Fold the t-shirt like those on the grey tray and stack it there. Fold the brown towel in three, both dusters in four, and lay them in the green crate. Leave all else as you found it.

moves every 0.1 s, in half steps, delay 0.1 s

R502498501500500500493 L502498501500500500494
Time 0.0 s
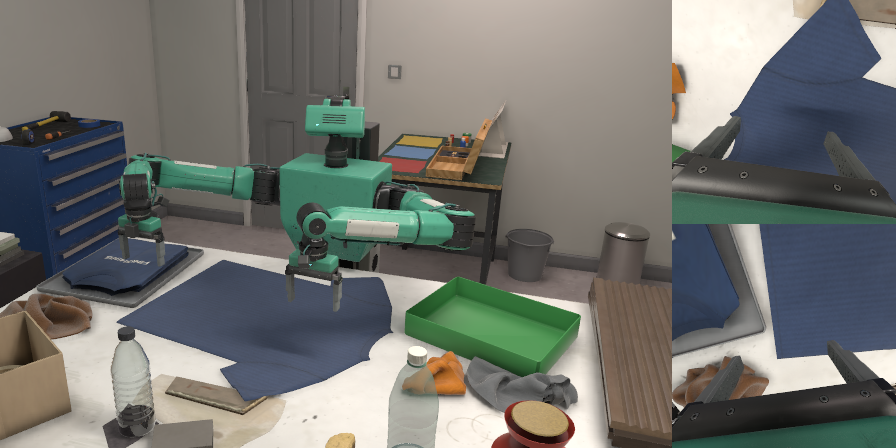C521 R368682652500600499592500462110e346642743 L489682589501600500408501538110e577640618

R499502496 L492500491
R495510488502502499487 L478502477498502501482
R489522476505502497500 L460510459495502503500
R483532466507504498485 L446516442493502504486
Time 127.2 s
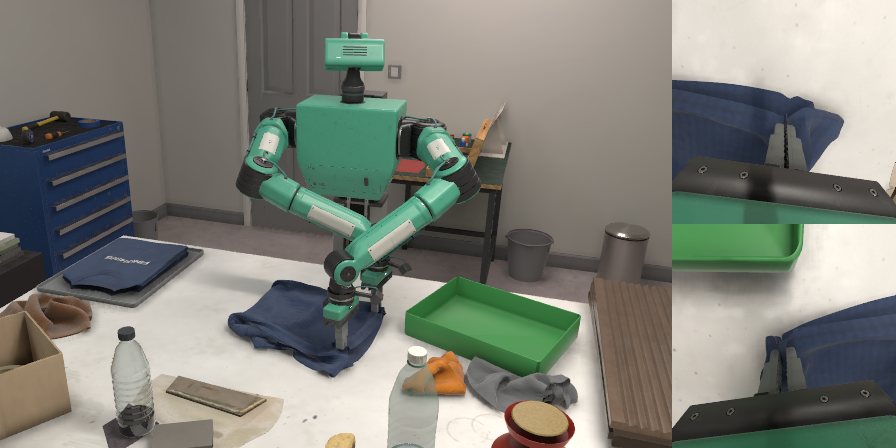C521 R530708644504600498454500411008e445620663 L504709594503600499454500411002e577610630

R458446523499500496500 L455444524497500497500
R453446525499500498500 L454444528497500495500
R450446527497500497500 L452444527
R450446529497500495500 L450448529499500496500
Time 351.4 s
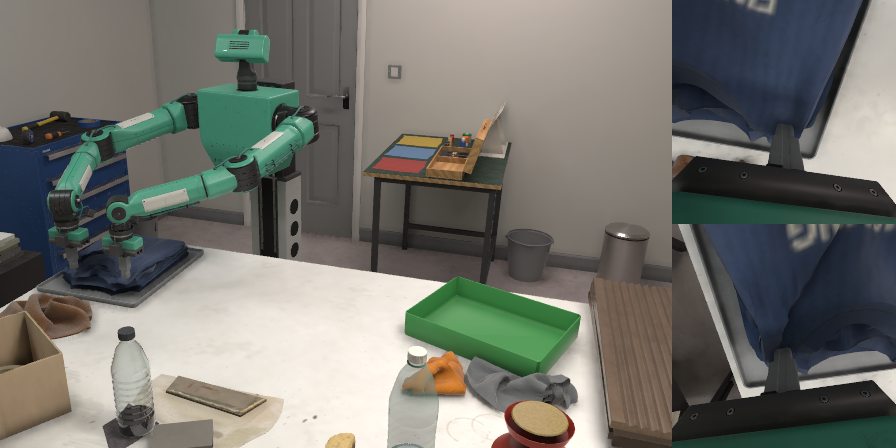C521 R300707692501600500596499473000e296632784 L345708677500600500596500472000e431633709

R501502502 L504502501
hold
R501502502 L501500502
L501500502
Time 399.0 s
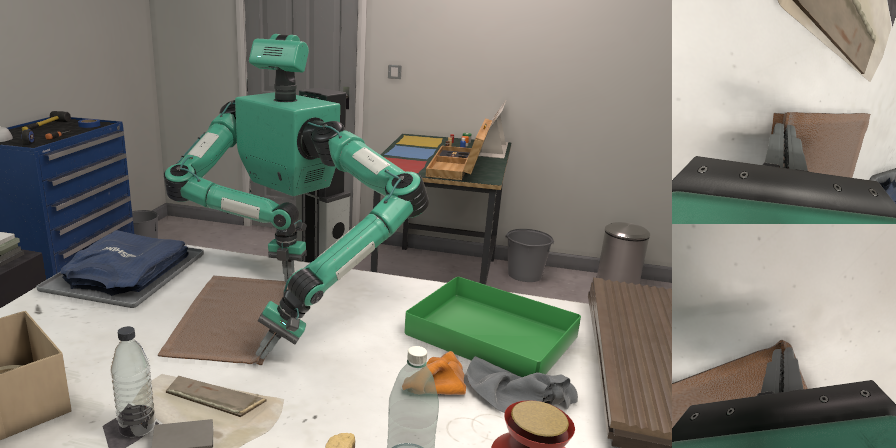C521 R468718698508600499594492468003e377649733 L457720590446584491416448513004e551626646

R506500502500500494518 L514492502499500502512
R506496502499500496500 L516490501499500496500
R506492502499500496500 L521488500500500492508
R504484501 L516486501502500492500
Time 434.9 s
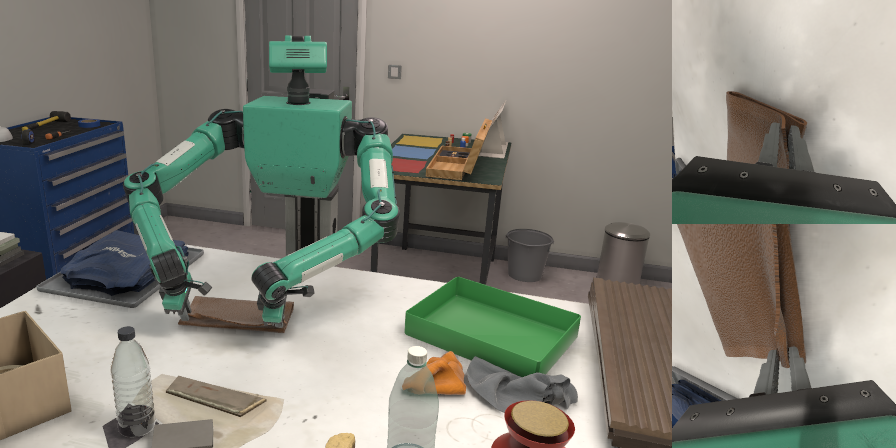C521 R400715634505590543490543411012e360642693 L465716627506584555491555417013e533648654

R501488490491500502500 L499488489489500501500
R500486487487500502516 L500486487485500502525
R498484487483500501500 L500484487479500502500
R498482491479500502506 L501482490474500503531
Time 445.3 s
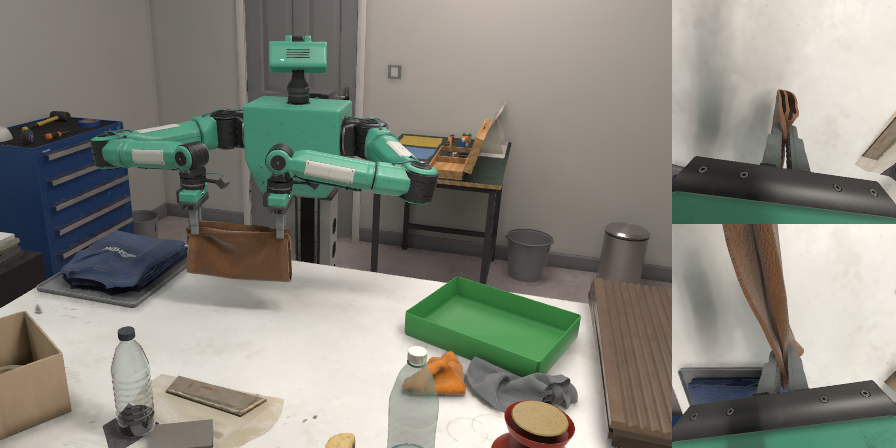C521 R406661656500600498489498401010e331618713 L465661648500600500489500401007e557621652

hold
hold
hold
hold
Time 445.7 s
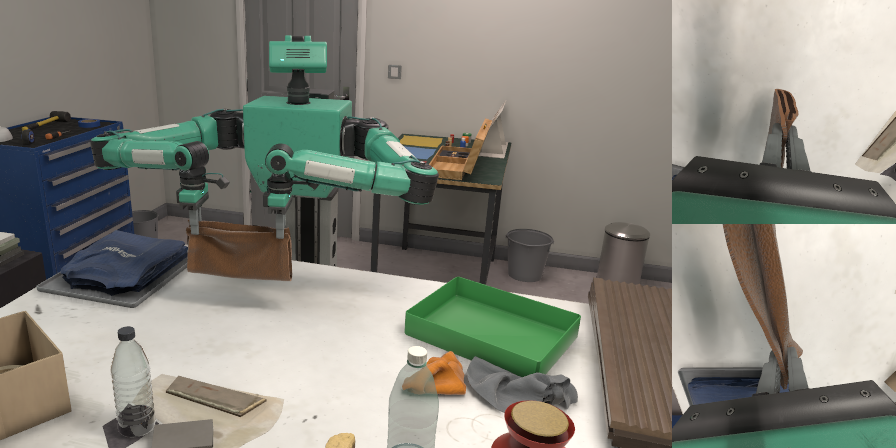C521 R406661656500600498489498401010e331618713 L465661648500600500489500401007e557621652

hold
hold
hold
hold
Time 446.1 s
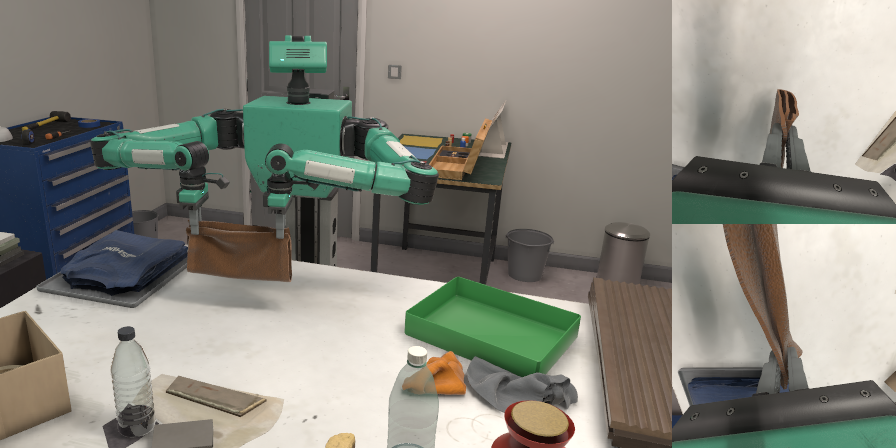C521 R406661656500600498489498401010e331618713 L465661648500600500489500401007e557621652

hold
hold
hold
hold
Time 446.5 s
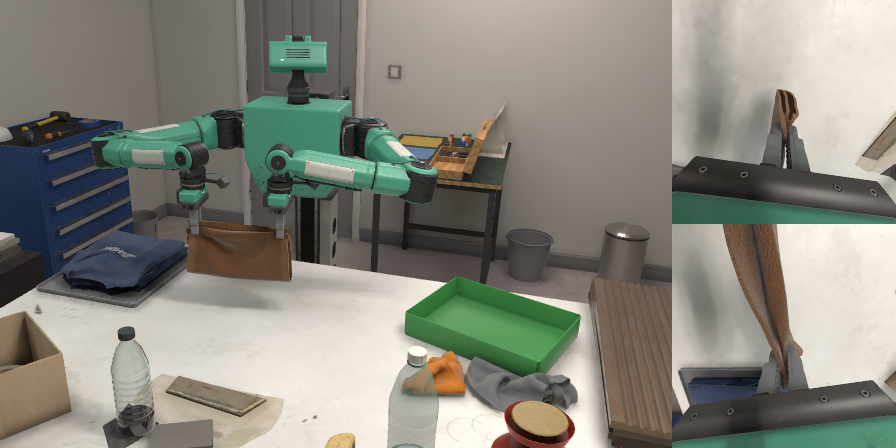C521 R406661656500600498489498401010e331618713 L465661648500600500489500401007e557621652

hold
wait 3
B500506505
B501518513
B501530522
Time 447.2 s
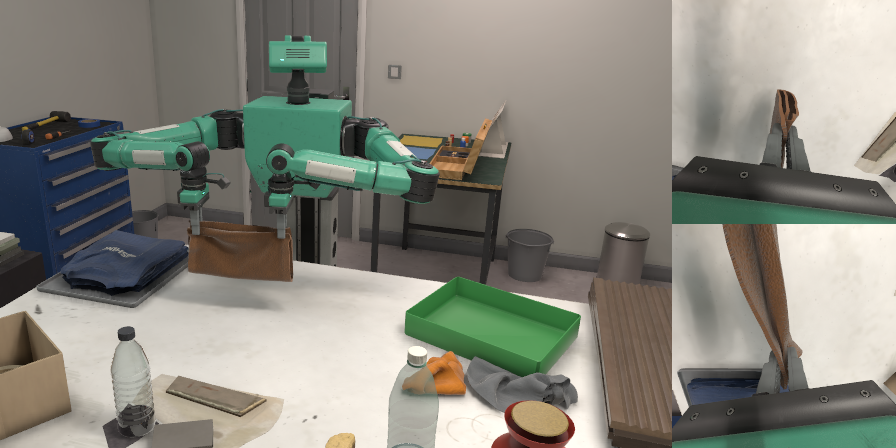C521 R409661654501600498490498400010e336618709 L469661648501600500491500400007e562621652

B501541530
B500551538
B500558543
B500561545
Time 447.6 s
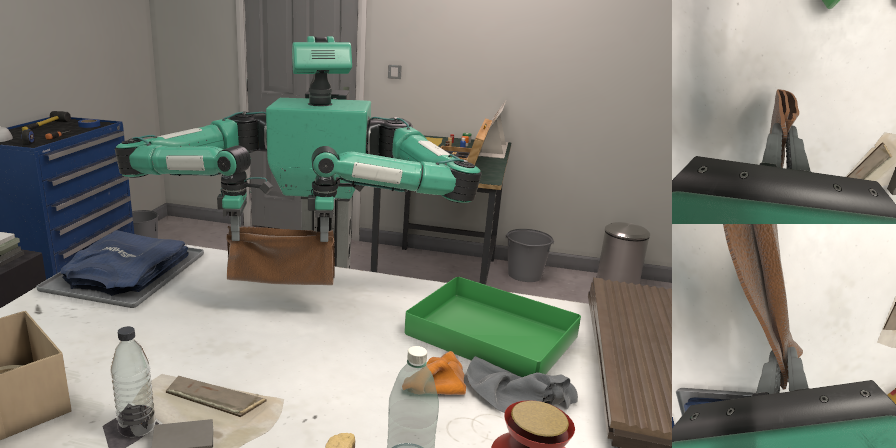C521 R447661643500600498502498400010e366618690 L506662643500600500502500400007e597621659

B500563547
B500562547
B500558544
B500553540
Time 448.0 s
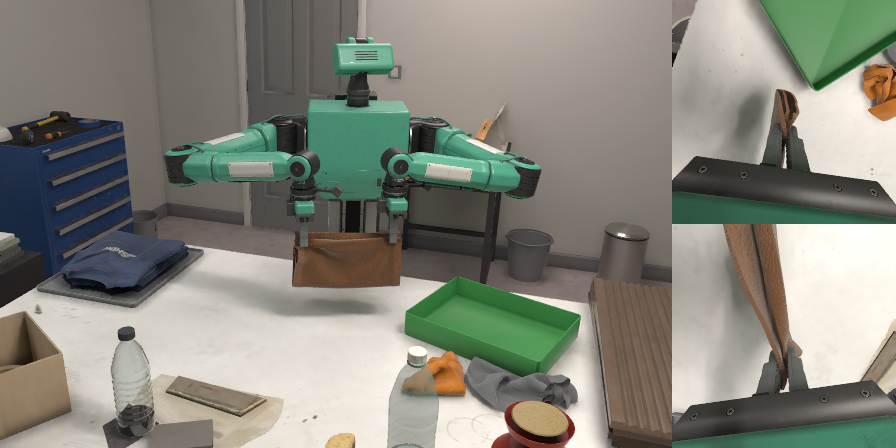C521 R493661635500600498516498401010e406618670 L552662644500600500516500401007e639620672

B500545534
B501535527
R491500502501500498500 B501523518
B500511508
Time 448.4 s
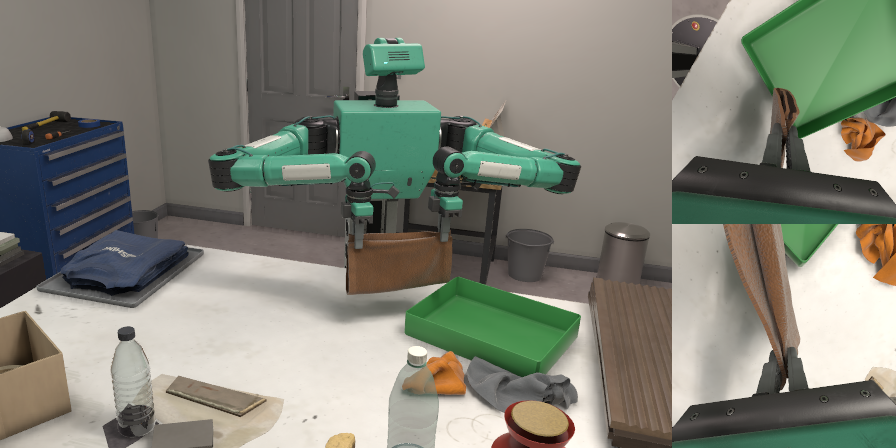C521 R521661634500600498524498403010e431618661 L579661648500600500524500403007e663621683

hold
hold
hold
hold
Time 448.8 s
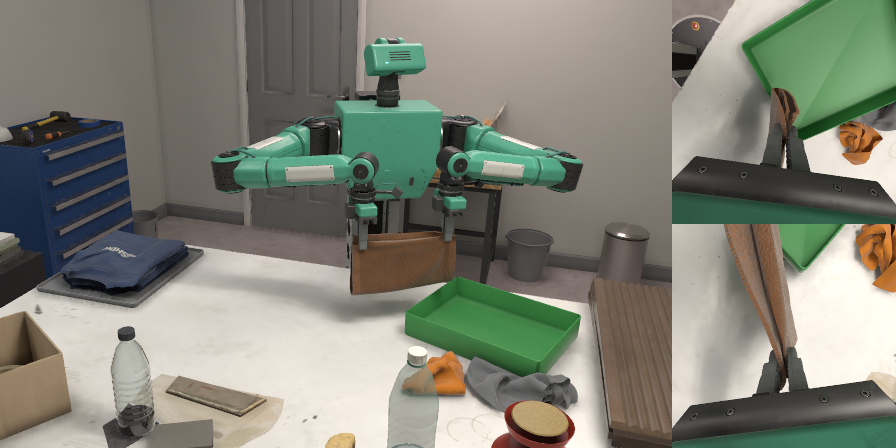C521 R520661634501600498524498403010e431618661 L578661648500600500524500403007e664621683

hold
hold
hold
hold
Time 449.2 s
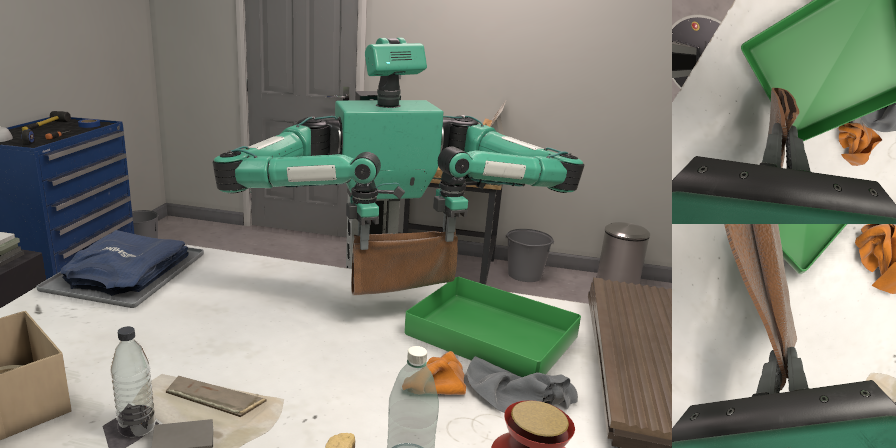C521 R521661634501600498524498403010e432618661 L579661648500600500524500403007e664621683

hold
R508498507500504500500 L511498499500502500500
R520496510500506500500 L522496496500506500500
R531494516500510500500 L535496496500510500500
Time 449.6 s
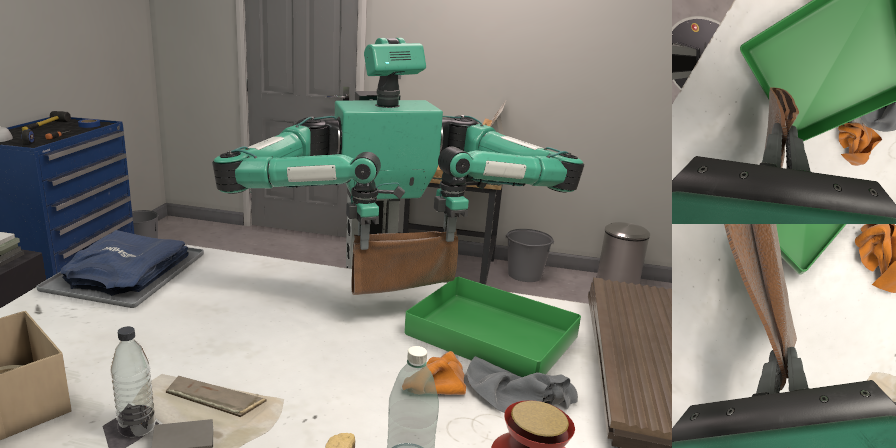C521 R523661635501600498522498402010e433618660 L581661647500600500522500402007e665620684

R540494520500514500500 L544496492500514500500
R549496525500518500500 L553496489500518500500
R555496527500520500500 L560496487498520499500
R558496528500520500500 L563496485498520499500
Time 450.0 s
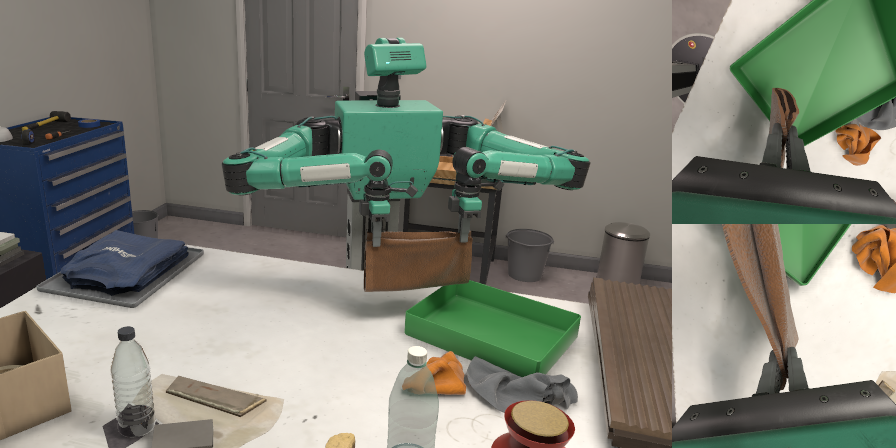C521 R533660640501600499509498400010e442618656 L593661644500600500509500400007e673620690

R560496530500522500500 L563496485500520500500
R562498531500522500500 L563498485500522500500
R562498529500522500500 L561500485500524500500
R564500530500522500500 L559500484501522498500
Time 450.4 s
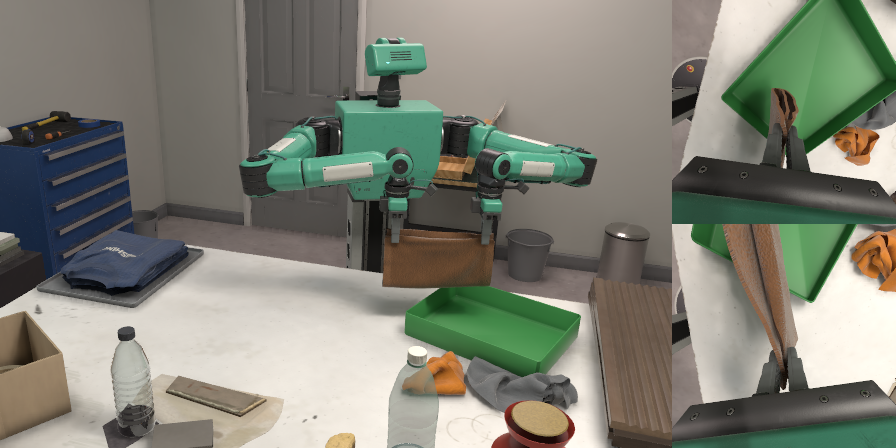C521 R547660646500600499492499400010e454618651 L607661641500600500492500400007e680620697

R564500530500522500500 L559500484499522498500
R564502530500522500500 L557502486498524499500
R567502528500522500500 L557502486500522500500
R569502529501522498500 L555502485501522498500
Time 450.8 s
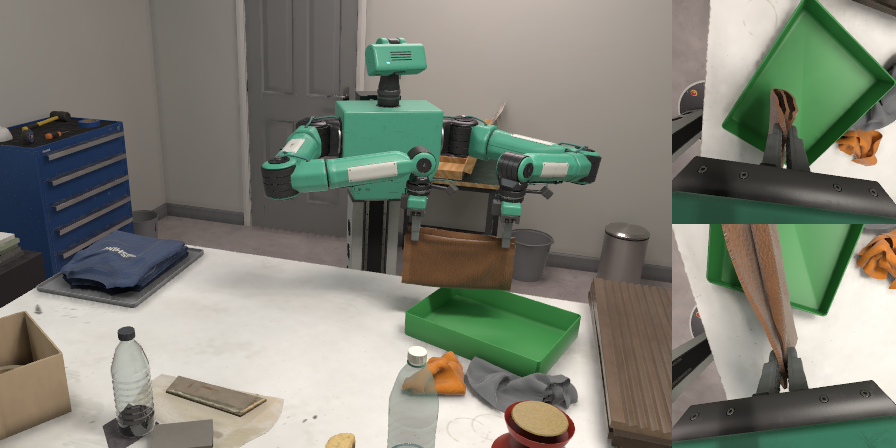C521 R562661652500600499475499403010e470618648 L620662637500600500476500403007e684620703

R567504528501520498500 L555504485499522498500
R567506528500520500500 L552506486498522499500
R569506529500522500500 L552506488500522500500
R569506527500522500500 L550506488500524500500
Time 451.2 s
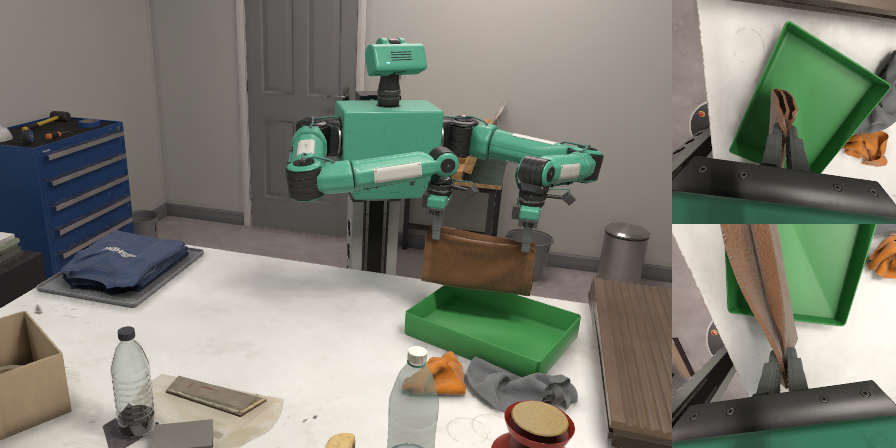C521 R578662658500600500460500409010e486619648 L632663633500600500460500408007e688620707

R567508526500522500500 L548506487498522499500
R563508525501520498500 L543508488498520499500
R560508522499518498500 L541508489501520498500
R553506518498516499500 L536506492501518498500
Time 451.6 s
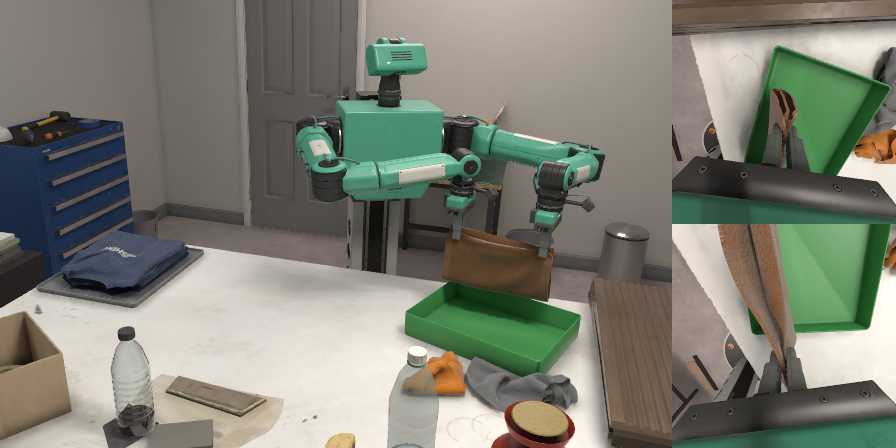C521 R593665663500600500446500416008e501619649 L643666630500600500445500416007e690621710

R545504516500514500500 L529504494500514500500
R533504514501510498500 L520504496498510499500
R522502511501508498500 L513502498498508499500
R509500505 L504500499
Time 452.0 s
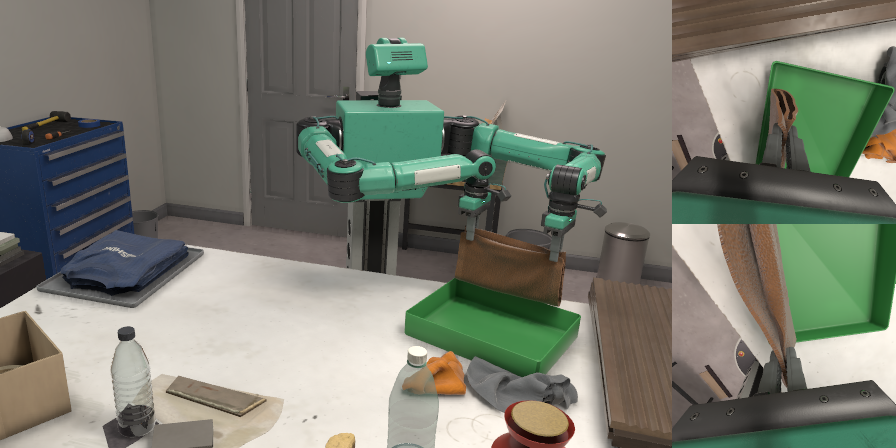C521 R602666666500600501439501421008e509620651 L648667629500600499439499421007e691621712

hold
hold
hold
hold
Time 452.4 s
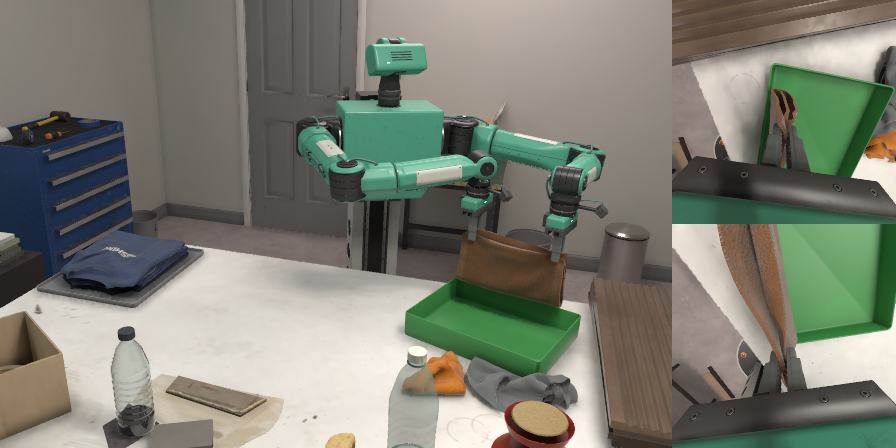C521 R602666666500600501439501421008e509620651 L649667629500600499438499421007e691621712

hold
R497498503 L497496503
R495498503 L495496503
hold
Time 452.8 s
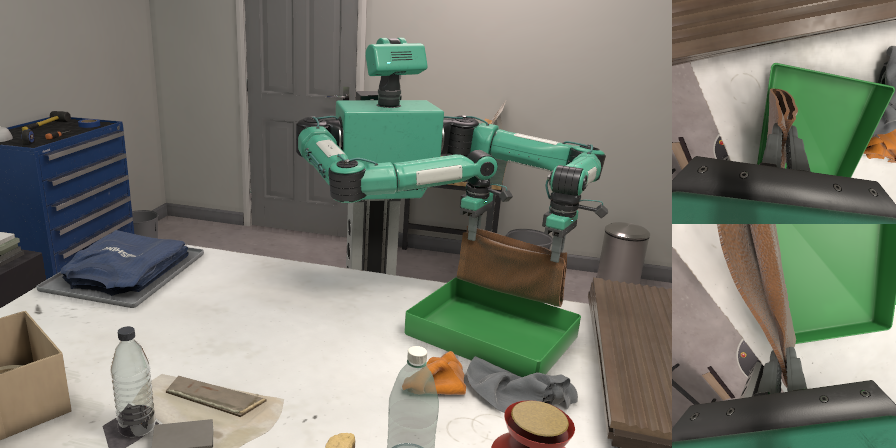C521 R602666666500600501439501421008e509620651 L648667629500600499438499421007e691621712

L498496501
hold
hold
hold
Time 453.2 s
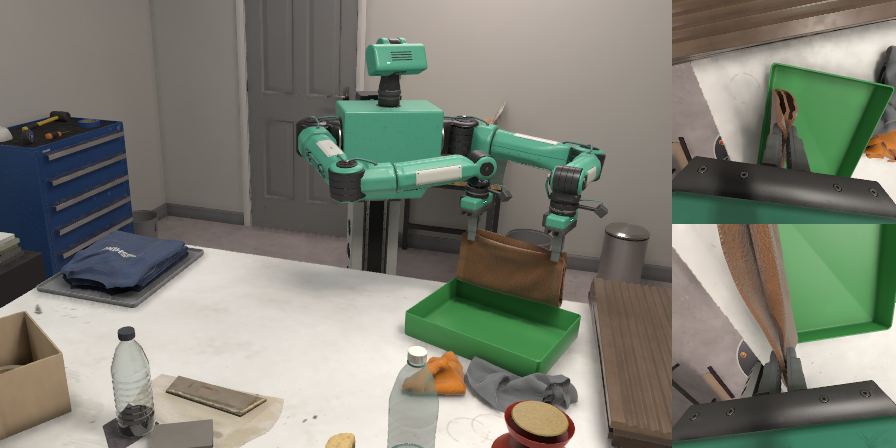C521 R602666666500600501439501421008e509620651 L648667629500600499438499421007e691621712

hold
hold
hold
hold
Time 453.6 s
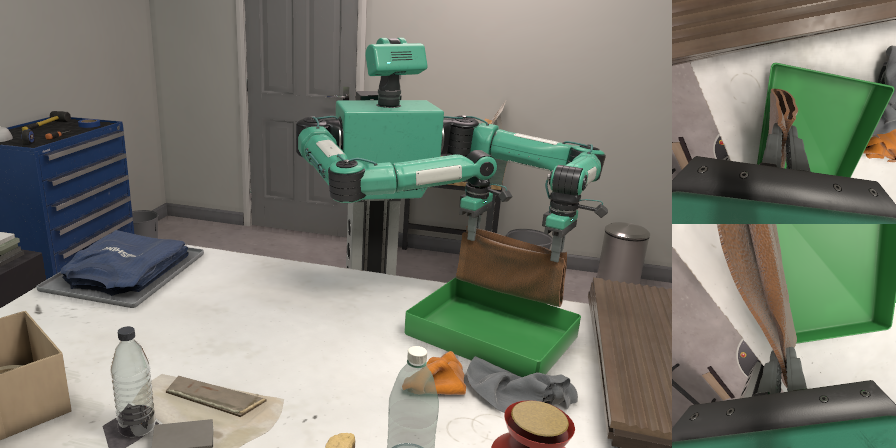C521 R602666666500600501439501421008e509620651 L648667629500600499438499421007e691621712

hold
hold
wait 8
R499504504 L499504504
R500512506 L500512506502502499500
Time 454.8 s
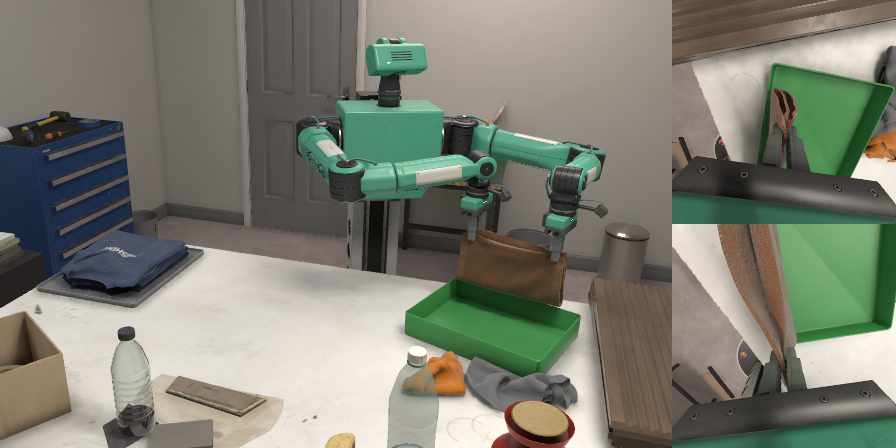C521 R602666666501600501439501421008e509620651 L648667629500600499438499421007e691621712

R502520507 L502520507
R503526505502500499500 L502526507501500498500e500502500
R503532505 L502532507503500497500
R502536507503502497500 L502534507
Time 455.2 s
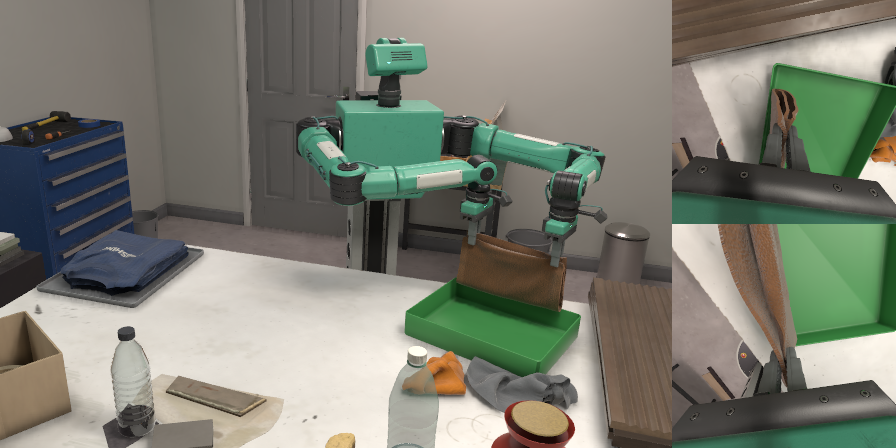C521 R603672667501600502439502421008e510624652 L649673630501600501438501421007e691622712

R502538507 L501538504502500499500
R501540504503500497500 L501538504503500497500
R501538504 L499536504503500497500
R497534503503500497500 L497536503503500497500
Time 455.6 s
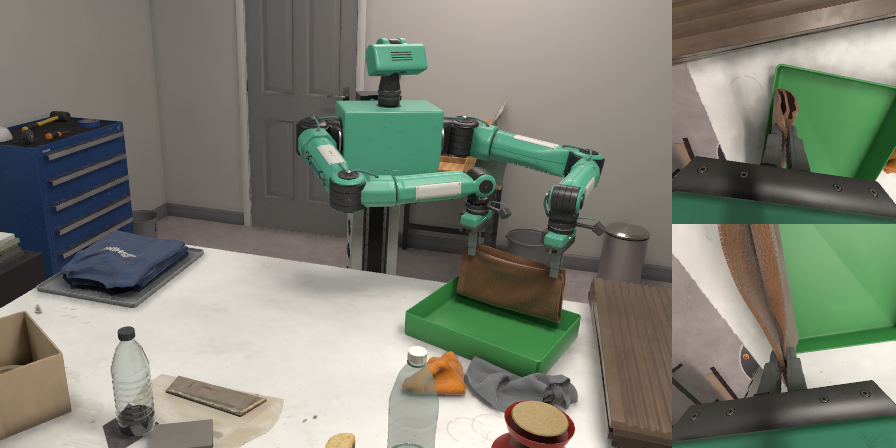C521 R604681667503600504438505421008e509630652 L650682630503600503438504421007e690625712

R498532501506500495500 L498532501506500495500
R494530498508500494500 L495528496506502493500
R488526492509500492500 L488524490509502492500
R484524485511500491500 L484524485511500491500
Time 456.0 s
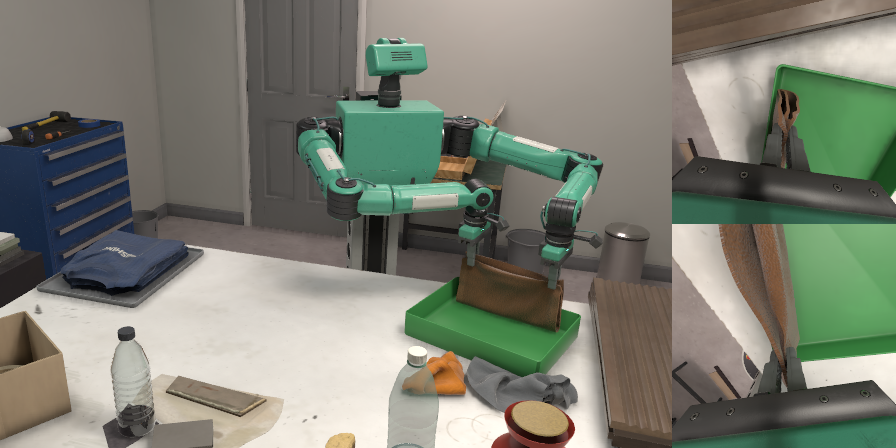C521 R603688667506599509439511422008e505635653 L650689630506600508438510422007e687628708

R481524480512500489500 L480522482512500489500
R479524479512502489500 L481522480511500491500
R479524479511500491500 L479524479511500493500
R481524480509500492500 L479526479509500492500
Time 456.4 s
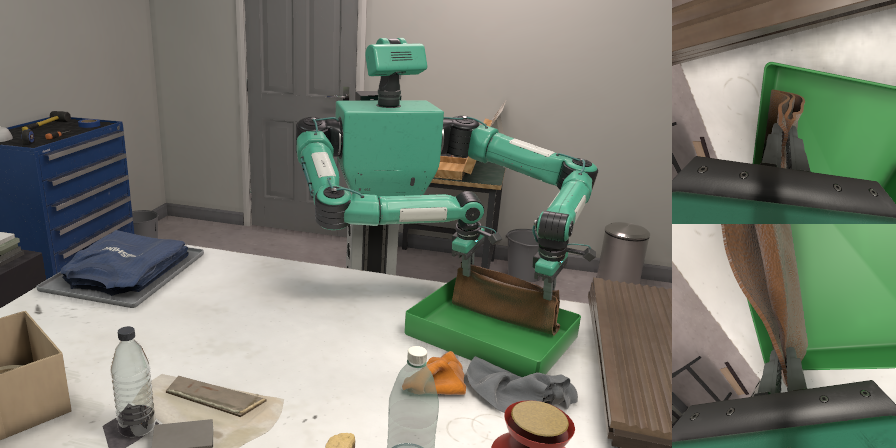C521 R599694662514598517440522423008e497641653 L646695625513598516439521423007e679630698

R479526479508500494500 L480526477507500492500
R478528477508500494500 L478526477509500492500
R478528477508500494500 L478526477508500494500
R478528477508500494500 L478526477508500494500
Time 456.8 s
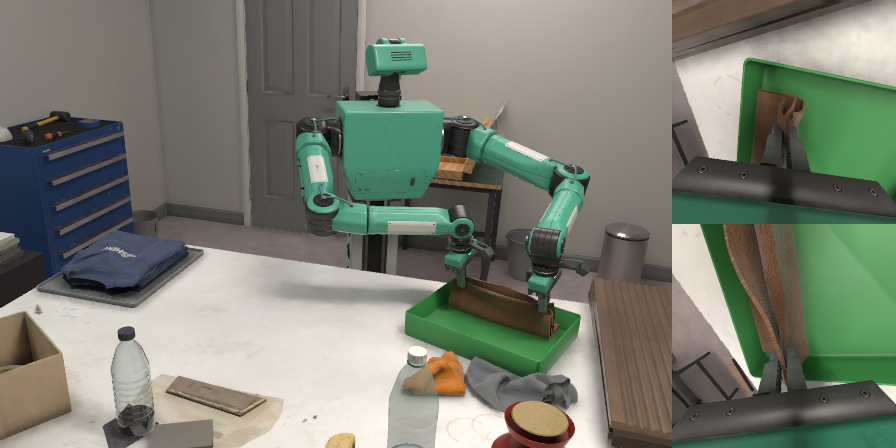C521 R595700657518596523441530425008e491646653 L641701620518596523441529425007e670633690

R479528479506500493500 L480526477506500493500
R481528480506500493500 L481528480506500493500
R482526482506500493500 L484528483506500493500
R486526485506500495500 L484526485506500495500
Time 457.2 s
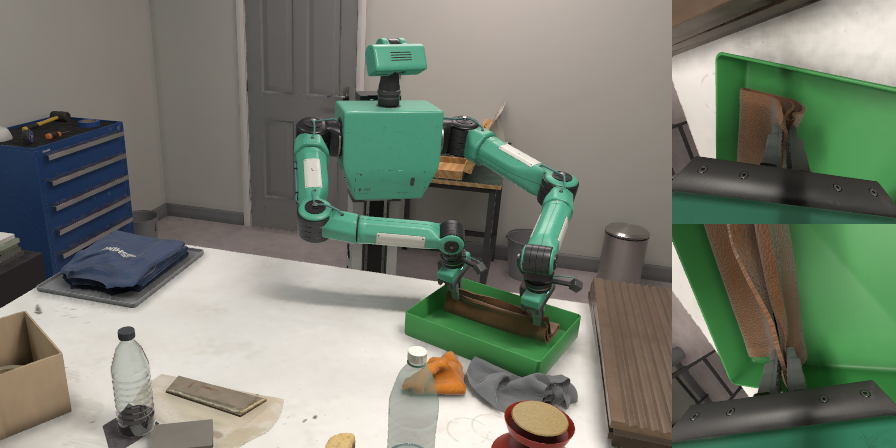C521 R591707651522593528443536426008e486651655 L637708614522593528442536426007e659636683

R486524485506500495500 L485524487506500495500
R487522488506500495500 L487520488504500495500
R488520490 L488518490503502497500
R490516493502500499500 L490514493503502497500
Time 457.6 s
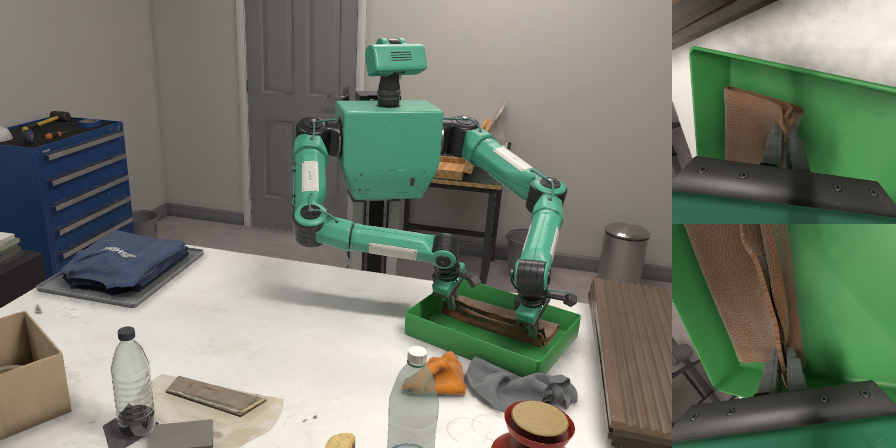C521 R588713648525591532444541428008e485654656 L634714611525591532443541428007e651639678

R493512496502500499500 L493510496
R495508496 L495508496501500498500
R496504499501500498500
hold
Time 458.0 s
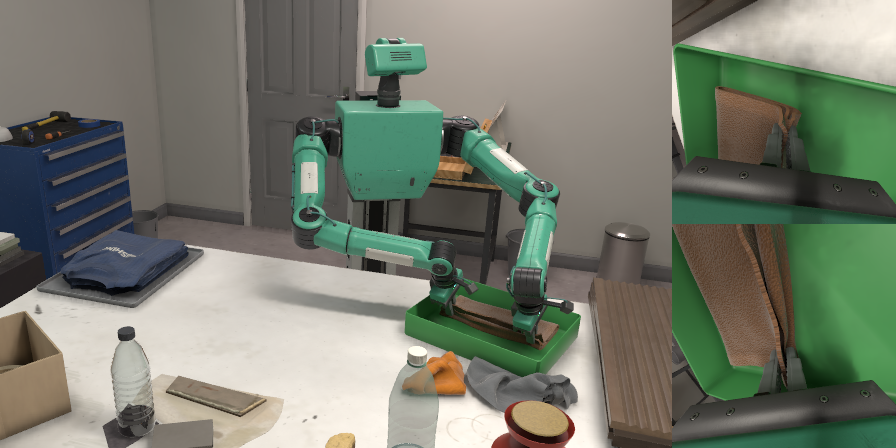C521 R587715646526591533445542428008e484655657 L633716609526591533444542429007e647640677

hold
hold
hold
R498502499 L498502501
R495504496500500500508 L496504499500500500509
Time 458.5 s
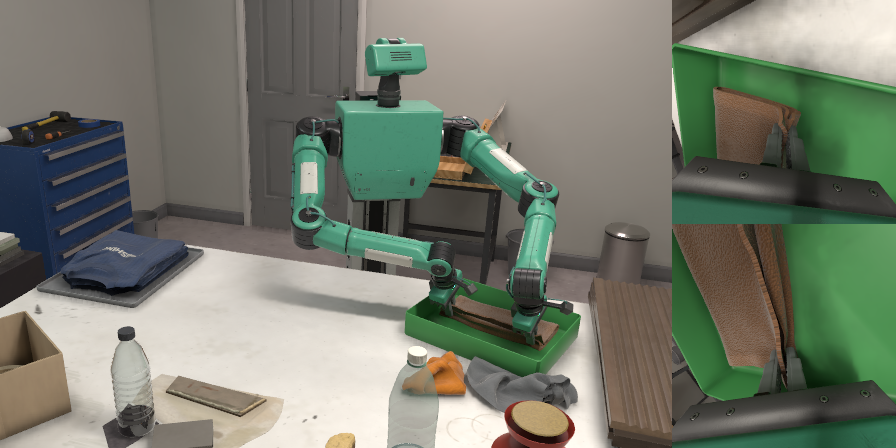C521 R587716646526591533445542428008e484656657 L633717609526591532444542429007e647640677

R493502494 L495500496
R492496493500500500520 L491494495500500500517
R490492491 L490490493
R489490488497500503512 L488488490498500501512
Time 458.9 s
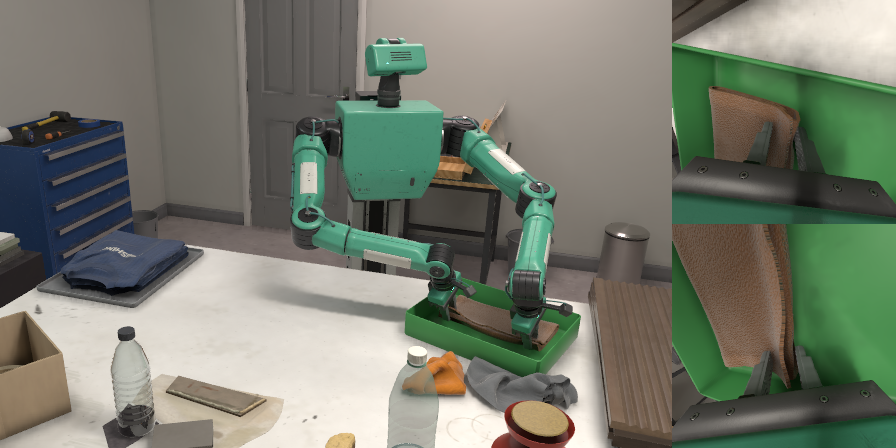C521 R586716644526591534444542428030e483655656 L632717607526591533444542429030e644640676

R486486485492500506500 L486486485492500506500
R484482485487500509500 L486482485487500509500
R487476488487500509500 L488480490489500509500
R492470491489500509500 L493480496492500506500
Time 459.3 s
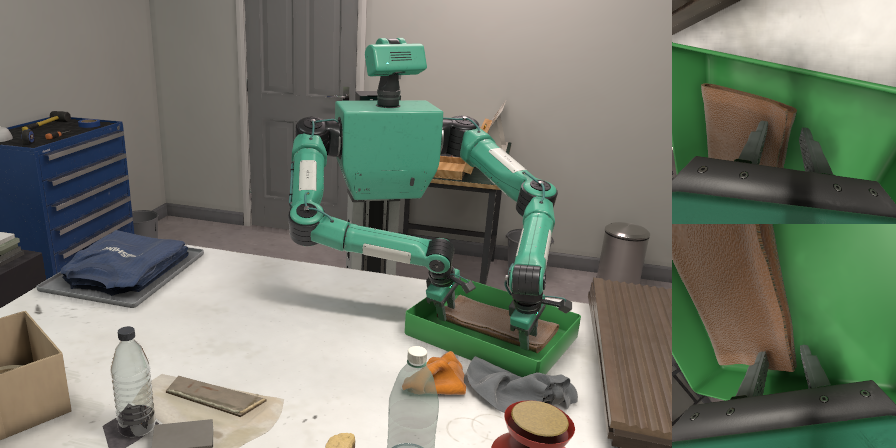C521 R583711641520595525442532425043e482651655 L629713604520595525441532426042e646638676

R490458491486500511500 L495474496492500506500
R487448488484500512500 L492464493489500509500
R486440485482492511500 L490458493486500511500
R486438483482484511500 L490454493486500511500
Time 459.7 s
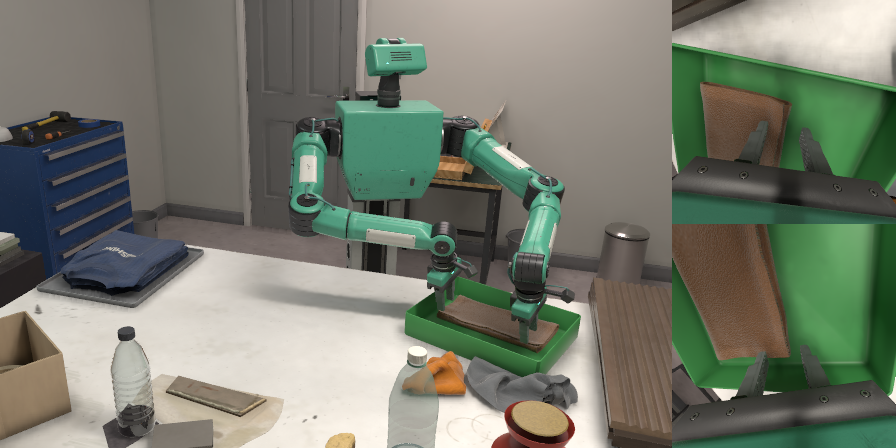C521 R580702638512598515442519421043e483642651 L628707602515597518440524424042e652635678

R484436483484478510500 L490450491486504511500
R484438483487474509497 L491448489488510511500
R483444480485472508500 L492448491491514510500
R484450478485470508500 L490448491491516510500
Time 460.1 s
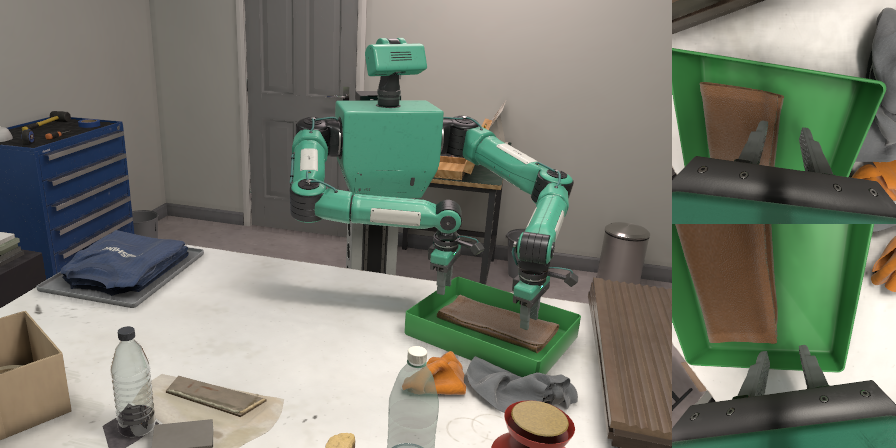C521 R577688633503600505457506410040e483631649 L626696600508599509433512426042e658631681

R482458478489470507500 L492448491491516510500
R481464480493468504500 L490450491489516507497
R480468477493468502500 L491456489489516507500
R480470477495468503500 L489460488492518506500
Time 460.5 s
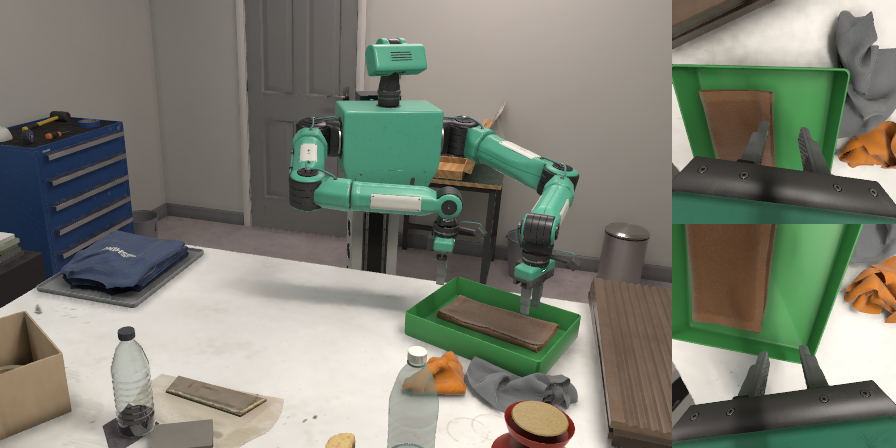C521 R574680628499600498480497402040e482624648 L624686597502600501424502435039e662627682

R482470476496468501500 L489462488493518504500
R481470473496468501500 L487464488493518502500
R479474473495468503500 L486466490493520502500
R479476473495468503497 L485468487493520502497
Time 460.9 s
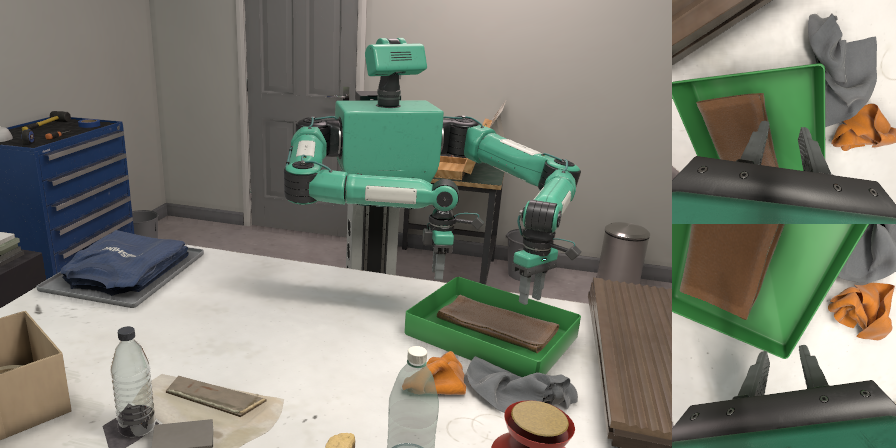C521 R570674622498600494505494400040e479619648 L622678594499600495415496447039e662624682

R478478475495468503500 L487470488494518500500
R479480473496468501500 L485472487494518500500
R479486473496470501500 L486474485491518502500
R480490475495472503500 L487478488493518502500
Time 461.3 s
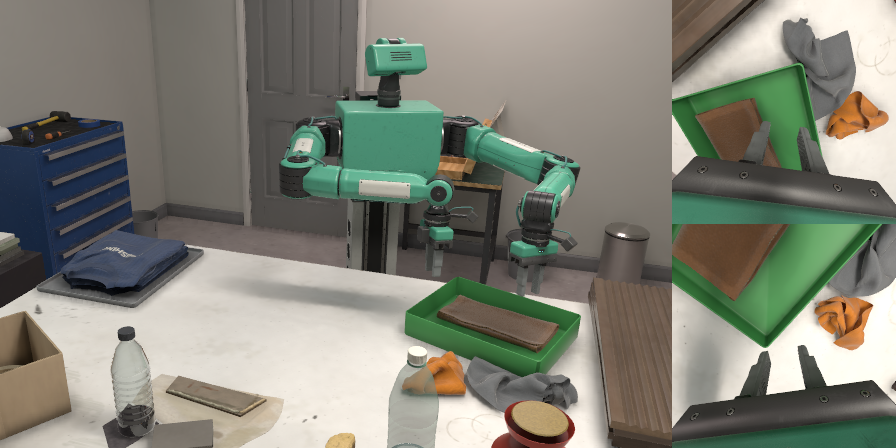C521 R565671615499599490529491405037e476616648 L619672590497599490409493460036e660622681

R484492478495476503500 L488482490496514501500
R485494481496480501500 L490486491496512501500
R488496486498484499500 L492490493496510501500
R490496491498488499500 L493492496496506499500
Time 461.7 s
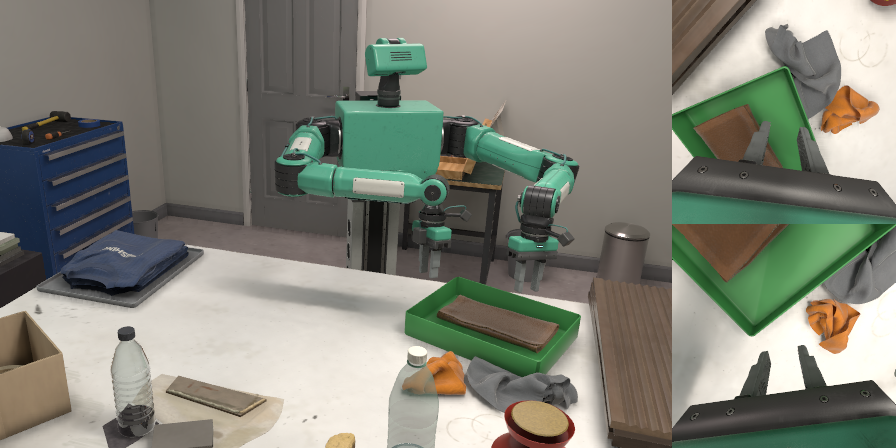C521 R562670611500599487544489411037e473615648 L617670588495599488405491469036e659621680

R495496496 L496494499498502499500
hold
hold
hold
hold
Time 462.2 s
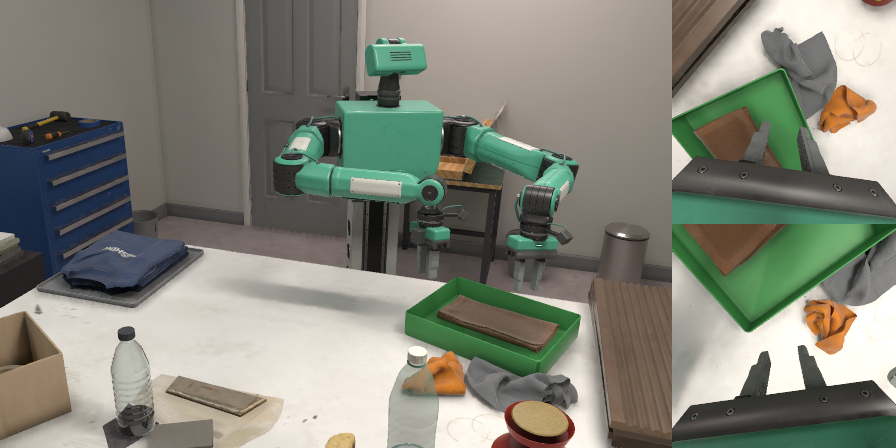C521 R562669610500599486546488412037e473615648 L617669587495599487405491470036e659620680

B500499500
B504491500
L497498503 B510478500
B515466500
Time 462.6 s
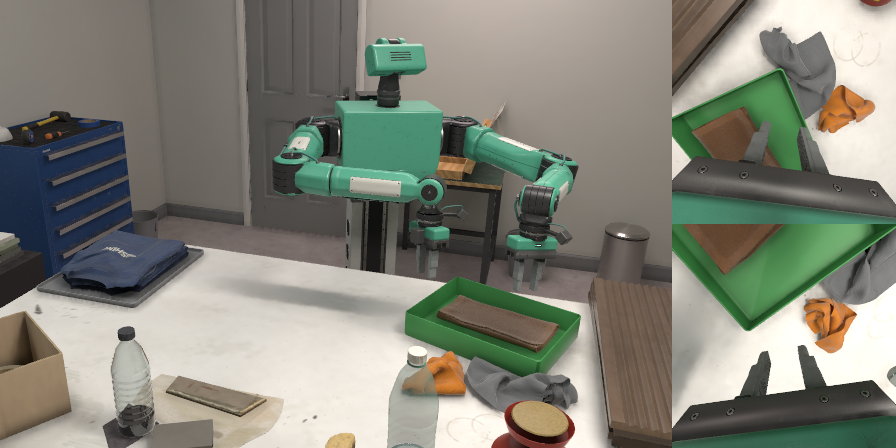C521 R559669608499599486547488412037e469615645 L614669586494599486405490470036e655620677

B517462499
B514468499
B508481500
hold
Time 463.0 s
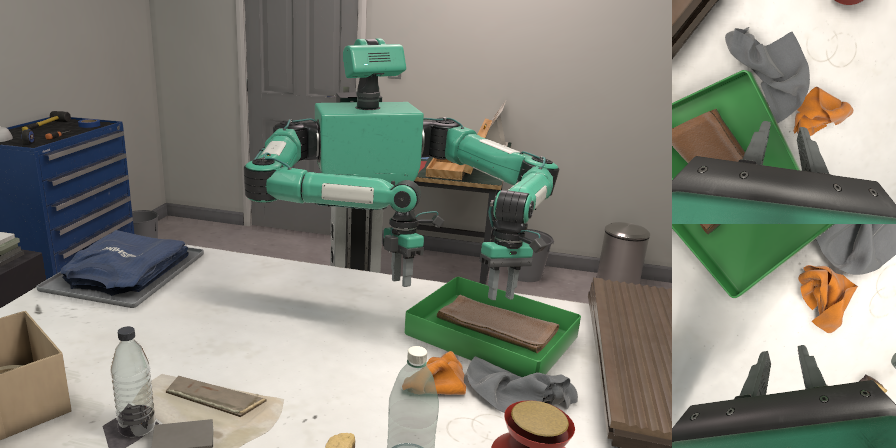C521 R543670599501599487546488412037e455615638 L598670576496599487405492470036e642620669

R516494511
R507498504499500502500
hold
hold
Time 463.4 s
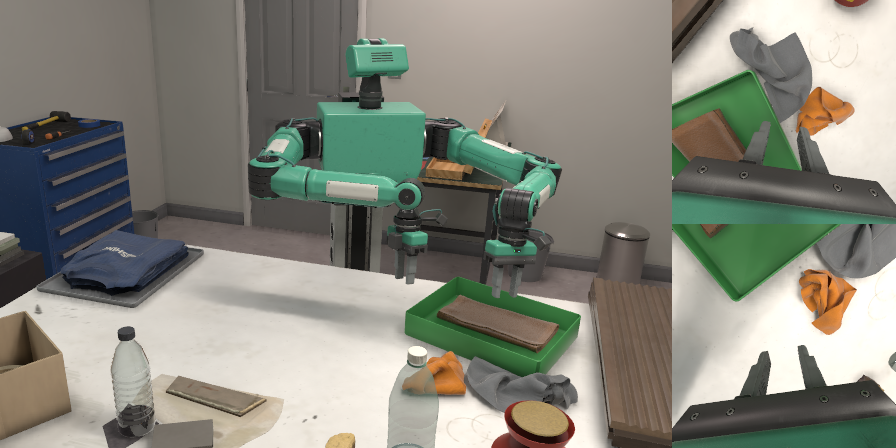C521 R546669600499599486547488412037e457615638 L601669578494599487405491470036e643620670

hold
hold
hold
hold
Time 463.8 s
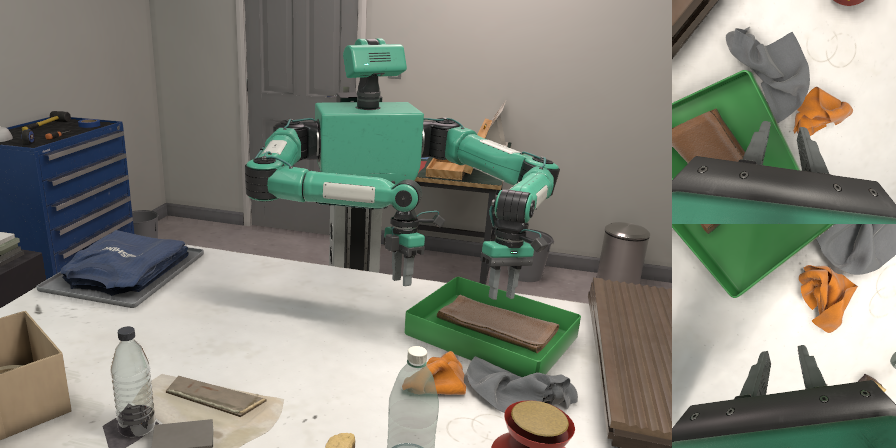C521 R545670600500599486546488412037e456615638 L600669577495599487405491470036e642620670

R499498502
R498510493500498500500 L495504503
R500530479502496499500 L492512506501498498500
R504550466504494499497 L491522510501496498497
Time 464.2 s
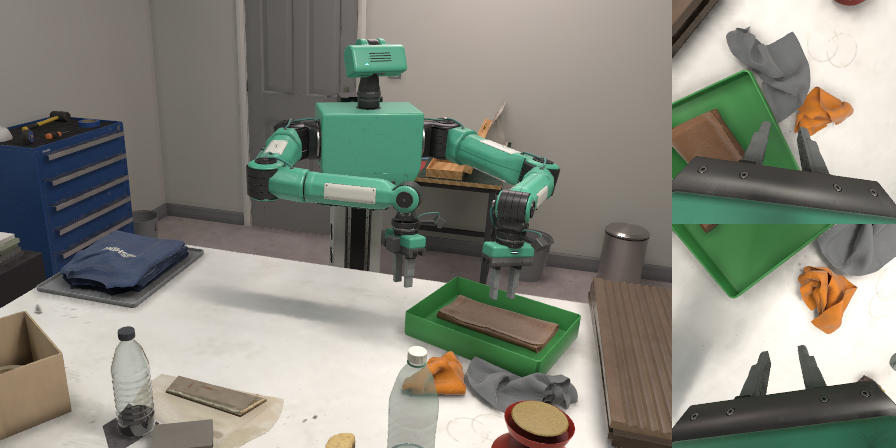C521 R545673598500599487548489413037e457617638 L600671578495599487405492470036e642621670

R507566454505490497500 L489528509501494498500
R507574448503490497500 L488532511502494499500
R505578447503490497500 L484532512502496499500
R507576448503488497500 L486534512501496496500
